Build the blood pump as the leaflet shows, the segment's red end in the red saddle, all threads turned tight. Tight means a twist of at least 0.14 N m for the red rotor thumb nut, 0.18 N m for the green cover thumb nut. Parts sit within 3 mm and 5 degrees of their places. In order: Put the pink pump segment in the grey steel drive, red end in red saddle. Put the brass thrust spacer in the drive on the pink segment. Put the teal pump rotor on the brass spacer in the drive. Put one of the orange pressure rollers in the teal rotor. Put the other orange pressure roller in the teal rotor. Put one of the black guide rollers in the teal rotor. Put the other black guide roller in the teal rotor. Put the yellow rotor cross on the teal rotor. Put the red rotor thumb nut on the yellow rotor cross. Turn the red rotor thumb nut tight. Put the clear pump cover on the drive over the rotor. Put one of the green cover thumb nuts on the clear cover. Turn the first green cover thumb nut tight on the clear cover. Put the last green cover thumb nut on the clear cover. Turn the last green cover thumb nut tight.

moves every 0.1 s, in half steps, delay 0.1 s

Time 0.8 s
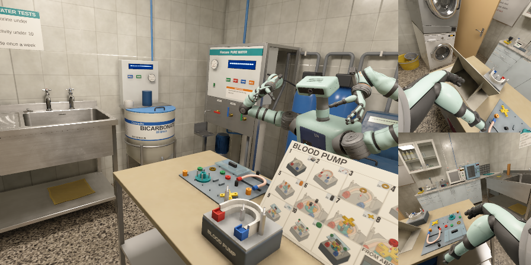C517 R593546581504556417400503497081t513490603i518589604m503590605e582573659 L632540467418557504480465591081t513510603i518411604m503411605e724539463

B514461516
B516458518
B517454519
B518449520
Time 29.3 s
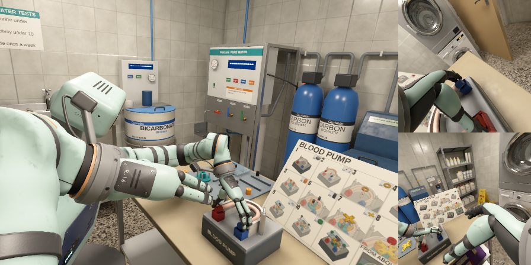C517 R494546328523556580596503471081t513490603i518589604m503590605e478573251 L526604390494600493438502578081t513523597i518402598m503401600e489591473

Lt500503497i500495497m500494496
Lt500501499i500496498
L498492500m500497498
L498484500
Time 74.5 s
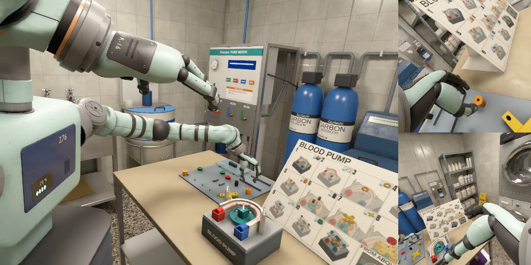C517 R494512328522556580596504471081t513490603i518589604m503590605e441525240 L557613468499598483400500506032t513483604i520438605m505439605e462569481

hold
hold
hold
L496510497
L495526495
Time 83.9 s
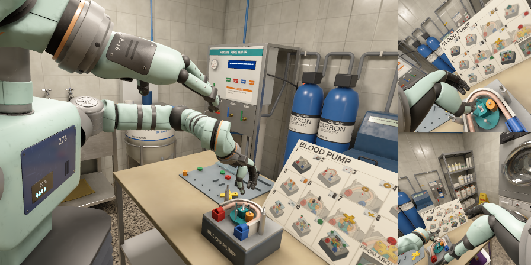C517 R494512328522556580596504471081t513490603i518589604m503590605e441526240 L537583404518598490430505429030t513482604i520439605m505439605e482549463

L448504598490498485500e427518601
L450508595494496485500e419516591
L452512593498496486500
L452518593502496488500
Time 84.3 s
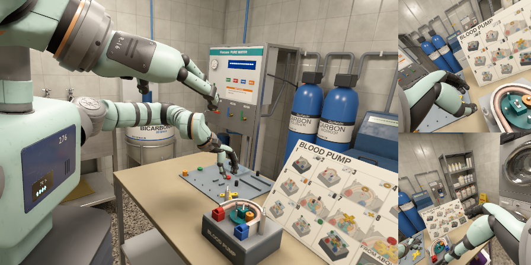C517 R494512328522556580596503471081t513490603i518589604m503590605e441525240 L526585425530594484432509427032t513483604i520438605m505438605e464551484

L452522591505496489500
L453524589505494489500
L453524589507494491500
L453524589507496493500
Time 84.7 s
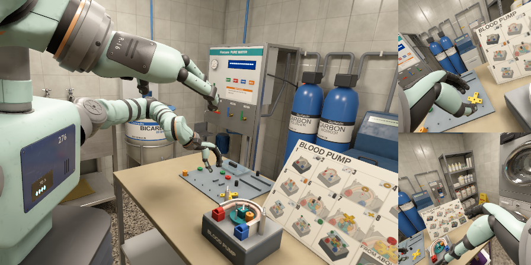C517 R494512328522556580596504471081t513490603i518589604m503590605e441525240 L516590445538592488436517425032t513483604i520438605m505438605e443546497

L453526589505496495500
L453528589504496499500
L455530587501498506500
L457532586500498512500
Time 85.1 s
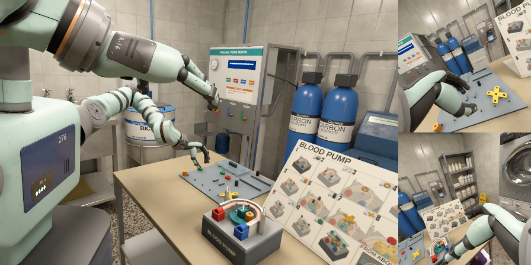C517 R494512329522556580596504471081t513490603i518589604m503590605e441525240 L506597465541591492438521424032t513483604i520438605m505438605e425531500

L459532586498500518500
L459534586497500521500
L459534586497500521500
L459532584497500521500
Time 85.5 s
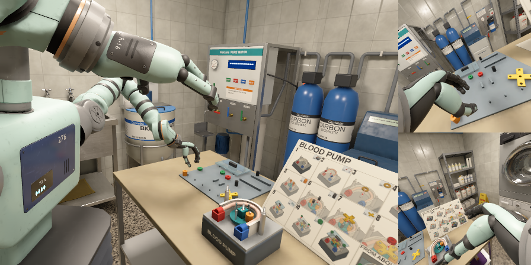C517 R494512328522556580596504471081t513490603i518589604m503590605e441525240 L497605484528596491436511424032t513483604i520438605m505438605e417519497

L464530575498502518500
L470524563498500516500
L478516543500500512500
L487508526501500506500
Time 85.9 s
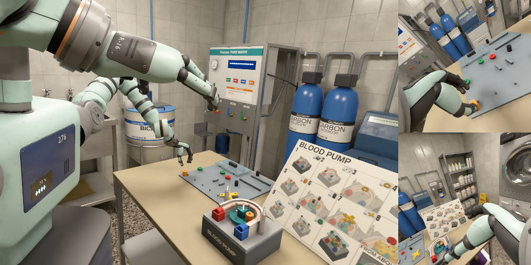C517 R494512329522556580596504471081t513490603i518589604m503590605e441525240 L490611499516598489434502425032t513483604i520438605m505438605e416517496

L493502511
hold
L498496498500500500500
hold
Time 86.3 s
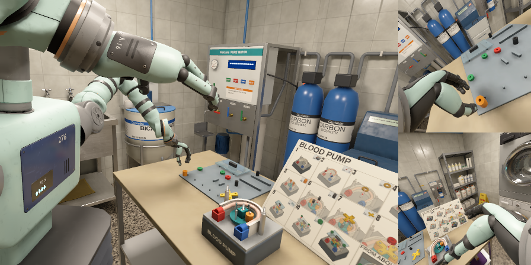C517 R494512329522556580596504471081t513490603i518589604m503590605e441525240 L488613503513599489434500425032t513483604i520438605m505438605e416517496

hold
L501512494
L505528491
L505532493
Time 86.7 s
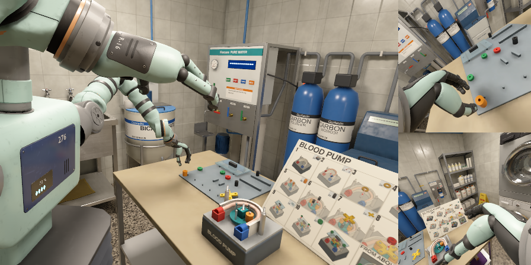C517 R494512328522556580596504471081t513490603i518589604m503590605e441525240 L489615502513599489434500425032t513483604i520438605m505438605e417520498

L505530495
L503526496
L499520496
hold
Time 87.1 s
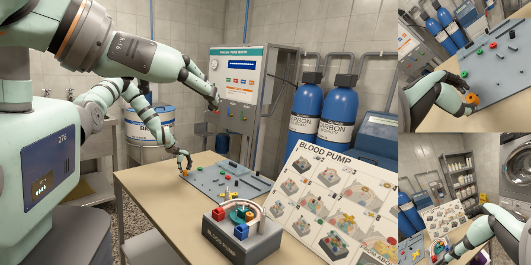C517 R494512329522556580596504471081t513490603i518589604m503590605e441525240 L490622501513599489434500425032t513483604i520438605m505438605e419526500

L498500498
hold
Lt500495500i500505500m500505500
hold
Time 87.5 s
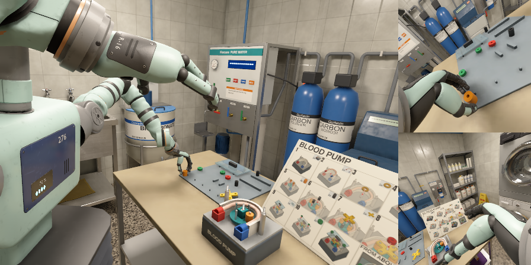C517 R494512329522556580596504471081t513490603i518589604m503590605e441525240 L490623501513599489434500425030t513482604i520439605m505439605e419526500

Lm500505500
Lt500496500i500505500m500505500
Lt500497500m500505500
Lt500496500i500505500m500505500
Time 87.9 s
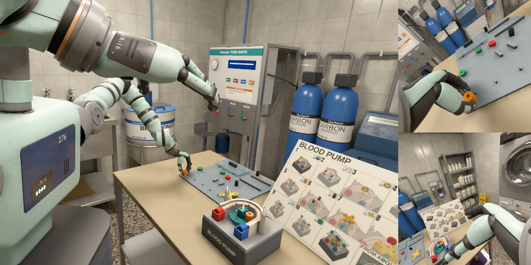C517 R494512329522556580596504471081t513490603i518589604m503590605e441525240 L490623501513599489434500425019t513477604i520446605m505446605e419526500

Lt500501500i500505500m500505500
Lt500501500i500501500m500501500
Lt500493498i500502499m500503498
Lt501485496i499503498m500504497
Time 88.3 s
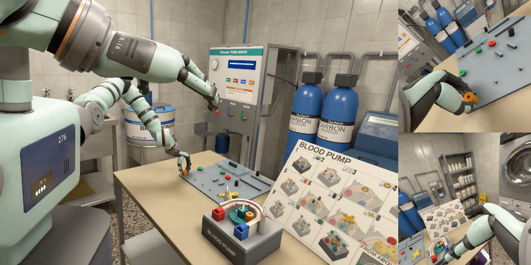C517 R494512329522556580596504471081t513490603i518589604m503590605e441525240 L490623501513599489434500425018t513478604i520448605m505448606e419526500

Lt502482495i499506498m500507497
hold
Li499507498m499508497
Lt501486496
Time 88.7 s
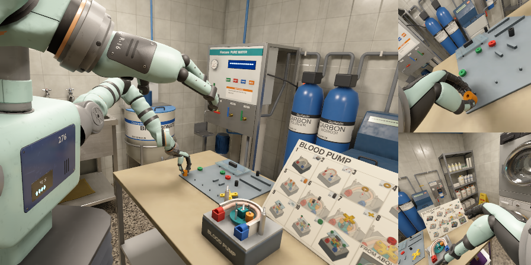C517 R494512329522556580596504471081t513490603i518589604m503590605e441525240 L490623501513599489434500425015t513475604i520448605m505447605e419526500

hold
hold
L498478500
L499460496
L506444481500502500500
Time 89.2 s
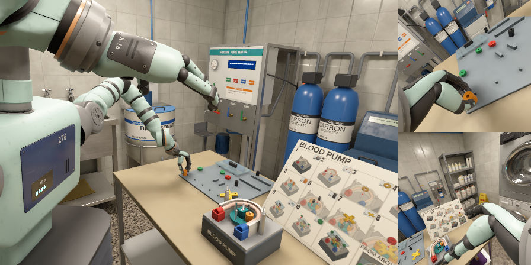C517 R494512329522556580596504471081t513490603i518589604m503590605e441525240 L490621501513599489434500425014t513475604i520448605m504448605e418525499

L513436464500504500500
L526442438500506500500
L535454417500508500500
L538460410500510500500
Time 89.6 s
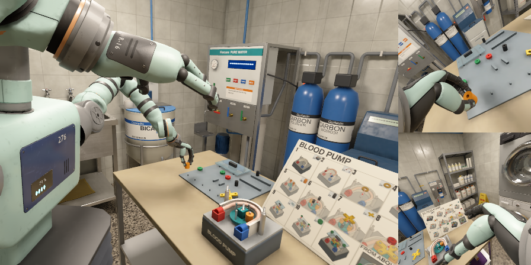C517 R494512328522556580596504471081t513490603i518589604m503590605e441525240 L495608490513599489432500427014t513475604i520448605m504448605e418520498

L540460410498510498500
L540460410498510498500
L538460408500510500500
L538460408500510500500e561558502
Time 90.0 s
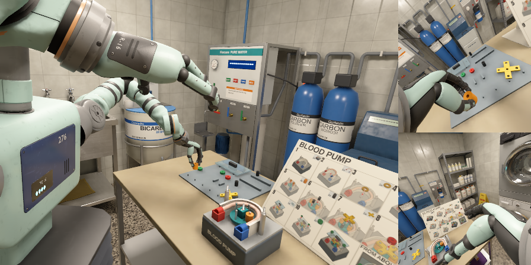C517 R494512329522556580596504471081t513490603i518589604m503590605e441525240 L504600470512598487427500432014t513475604i520448605m504448605e426531500

L540460408500510498500
L540460408500510498500
L538462410500510500500t500486495
L538462410500510500500
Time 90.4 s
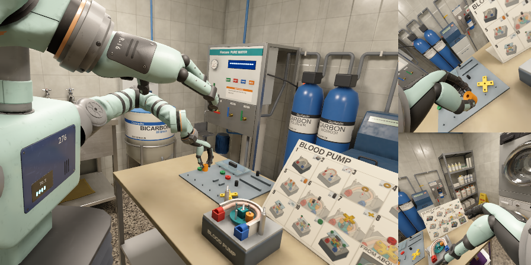C517 R494512328522556580596504471081t513490603i518589604m503590605e441525240 L513592450511598486422500438014t513475604i520448605m504448605e443543497

L538460410500510498500
L538462408500510498500
L538466406500508498500
L540476406500508498500
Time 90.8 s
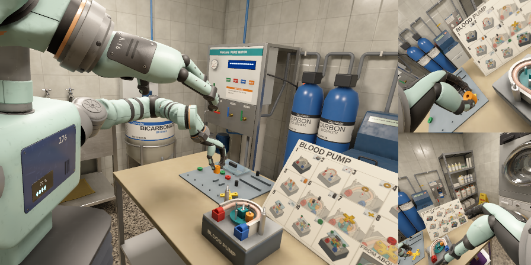C517 R494512328522556580596504471081t513490603i518589604m503590605e441525240 L522584429510598486417501444014t513475604i520448605m504447605e463547485

L540486406500510498500
L537500414498510498500
L531514427498508498500
L520532451500506498500
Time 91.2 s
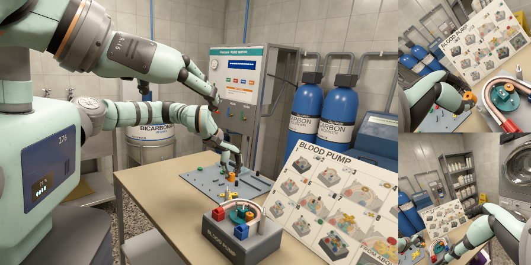C517 R494512328522556580596504471081t513490603i518589604m503590605e441525240 L531583409510598485414501450014t513475604i520448605m504447605e477550470

L509544477
L501542494
L498534502
L496520503
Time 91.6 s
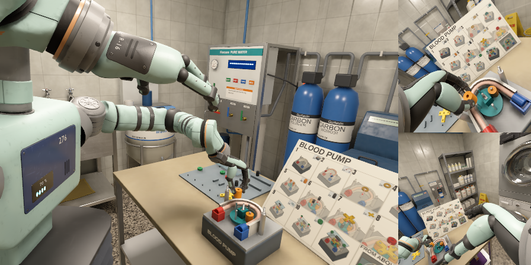C517 R494512328522556580596504471081t513490603i518589604m503590605e441525240 L534592404510598485413502451014t513475604i520448605m504447605e478557468

hold
hold
hold
L498498502
L498502502502500498500
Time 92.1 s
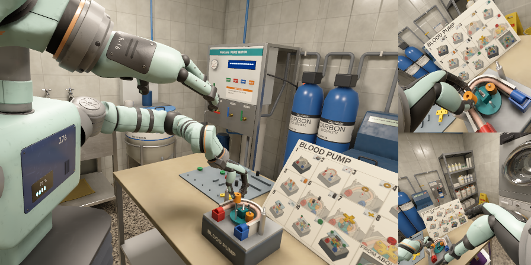C517 R494512328522556580596504471081t513490603i518589604m503590605e441525240 L534594404510598485413502451014t513475604i520448605m504447605e478557468

L496504503
L496506501
L498506500
L498506502
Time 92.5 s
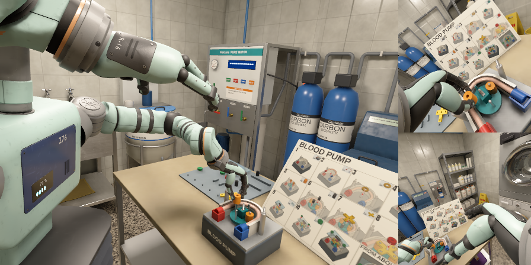C517 R494512328522556580596504471081t513490603i518589604m503590605e441525240 L533595404511598486413503451014t513475604i520448605m504447605e478558468

L498506502
L498506500
L498506500
L498506500
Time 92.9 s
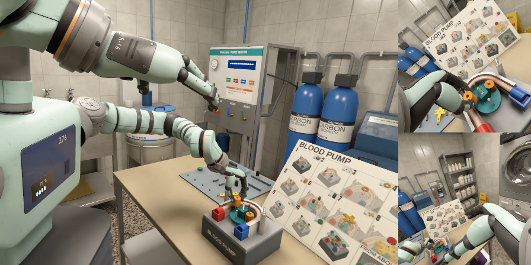C517 R494512328522556580596504471081t513490603i518589604m503590605e441525240 L534597404511598486413503451014t513475604i520448605m504447605e478559468

L498506500t500487496i498508497m501509496
L498508500
L498508500
L498506500
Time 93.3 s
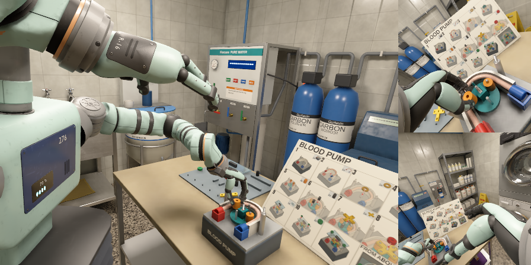C517 R494512328522556580596504471081t513490603i518589604m503590605e441525240 L534599404511598486413503451015t512475604i519448605m506448605e477561467

L498506500
L498508500
L498508500
L498506500
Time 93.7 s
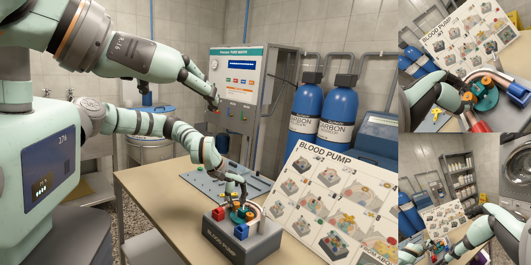C517 R494512328522556580596504471081t513490603i518589604m503590605e441525240 L534602404511598486413503451015t512475604i519449605m506448605e477562467

L498504500
Lt502485496m499508497
hold
hold
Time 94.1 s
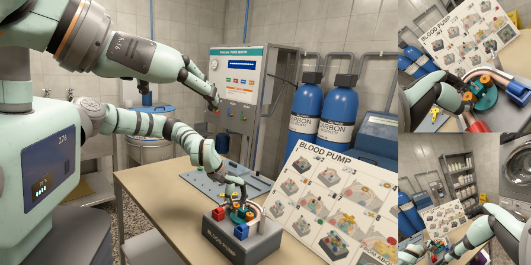C517 R494512328522556580596504471081t513490603i518589604m503590605e441525240 L534603404511598486413503451015t512475604i519449605m506448605e477563467

hold
Li499506498
L498500502
hold
hold
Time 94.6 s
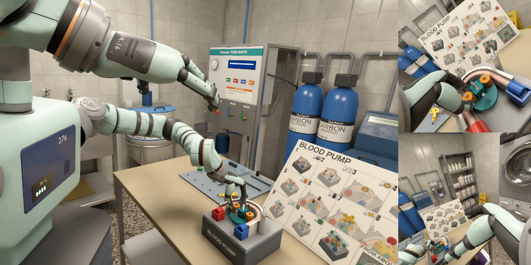C517 R494512328522556580596504471081t513490603i518589604m503590605e441525240 L534603404511598486413503451015t512475604i519449605m506448605e477563467

hold
Lt501492498i500503499m500504498
Lt499500500i500501500m500501500
Lt500501500i500499500m500499500
Lt500501500i500498500m500498500
Lt500501500i500498500m500498500
Lt500501500
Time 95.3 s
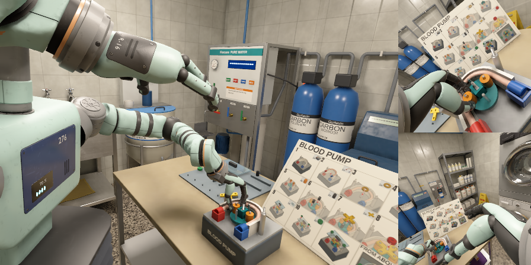C517 R494512328522556580596504471081t513490603i518589604m503590605e441525240 L534603404511598486413503451019t512477604i520447605m506446605e477563467

L496486501m500499500
L496466503
L499442504i500499500m500498500
L499420504t501500500i500498500
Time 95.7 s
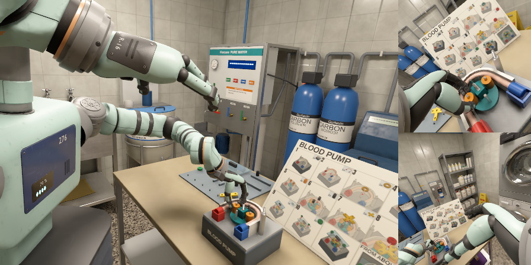C517 R494512328522556580596504471081t513490603i518589604m503590605e441525240 L534598404511598486413503451020t512478604i520446605m506445605e477559468

L501422526499502494500t501502500i500496500m500497500
L506442560500506486500
L510468587501510480500
L514490603501512478500
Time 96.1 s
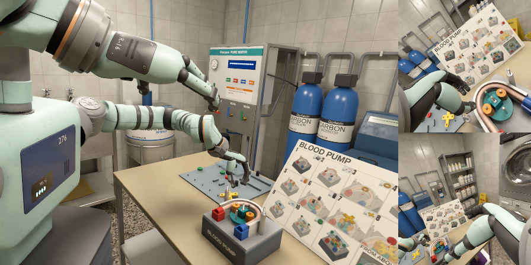C517 R494512328522556580596504471081t513490603i518589604m503590605e441525240 L535584413518597485412509454025t513480604i520442605m506442605e471554478

L514506607501512478500
L514516603503512477500
L513526599505514479500
L513534595508516483500
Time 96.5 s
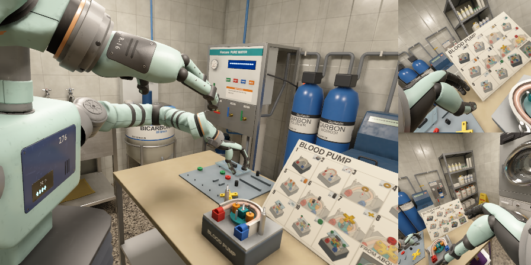C517 R494512329522556580596504471081t513490603i518589604m503590605e441526240 L539587436532593485410525463026t513480604i520442605m506441605e452554492

L514540593509516489500
L514546591508514497500
L516548587509514507500
L517550584509516519500
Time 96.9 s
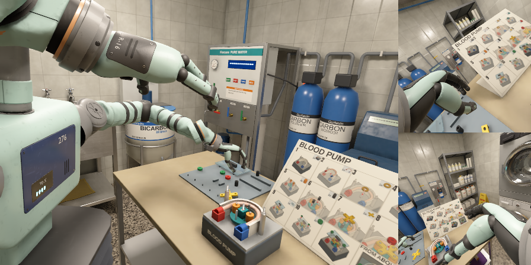C517 R494512328522556580596504471081t513490603i518589604m503590605e441526240 L543597457535593487408532476026t513480604i520442605m506441605e443552497

L517546579508514527500
L515542571508512529500
L514538561508512529500
L511530551507510525500
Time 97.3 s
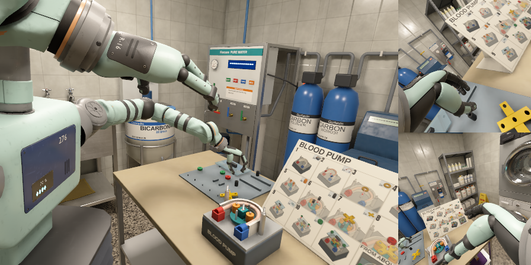C517 R494512329522556580596504471081t513490603i518589604m503590605e441525240 L546608475514598490402513487026t513480604i520442605m506441605e448551495

L507522535507508519500
L503512520504506512500
L499504510501504506500
hold
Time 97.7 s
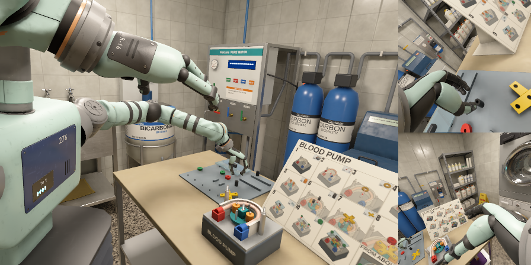C517 R494512329522556580596504471081t513490603i518589604m503590605e441525240 L548613482501600492400501493026t513480604i520442605m506441605e452553492

hold
hold
hold
hold
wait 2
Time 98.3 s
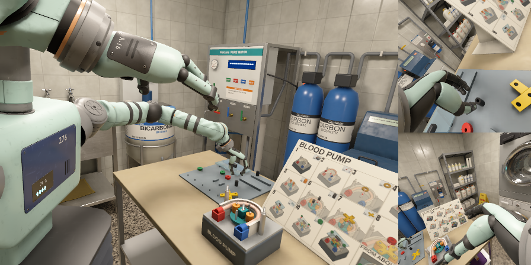C517 R494512329522556580596504471081t513490603i518589604m503590605e441525240 L548613482501600492400500494026t513480604i520442605m506441605e452553492

L498512498502498500500
L500526498e511510492
L500530498
L499528496
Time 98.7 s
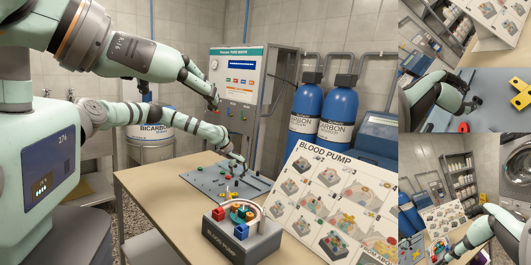C517 R494512329522556580596504471081t513490603i518589604m503590605e441525240 L548618482501600493400500493026t513480604i520442605m506441605e454554491

L497524496
L498518498
L498510498
hold
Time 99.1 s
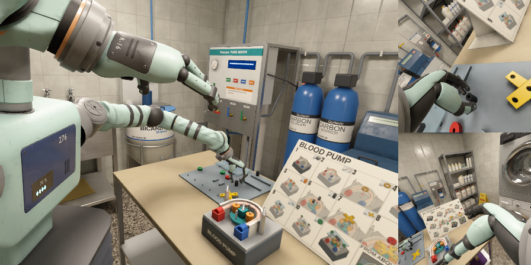C517 R494512329522556580596504471081t513490603i518589604m503590605e441525240 L548623482501600493400500493026t513480604i520442605m506441605e454557490

hold
Lt500496500i500501500m500503500
Lt500494500i500504500m500505500
Lm500505500
Lt500495500i500504500m500506500
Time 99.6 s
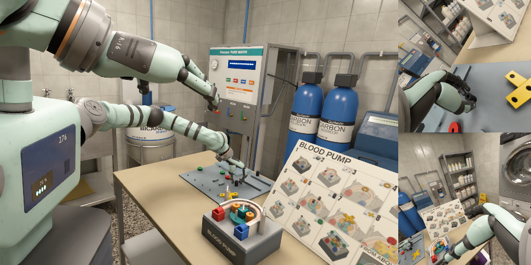C517 R494512329522556580596504471081t513490603i518589604m503590605e441525240 L548623482501600493400500493018t513475604i520445605m506446605e454557490

Lt500496500i500504500m500506500
Lt500496500i500504500m500506500
Lt500496500i500504500m500506500
Lt500501500i500504501m500501500
